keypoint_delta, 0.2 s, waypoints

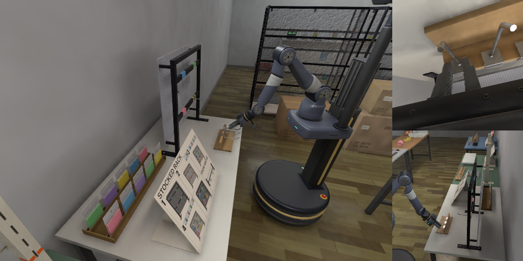R 253 685 1148, -69 70 20, -27 1 -96, 20. Base. Camera 749, 1 53 85, 100 -1 0

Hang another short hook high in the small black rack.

R494518503492499480503499518
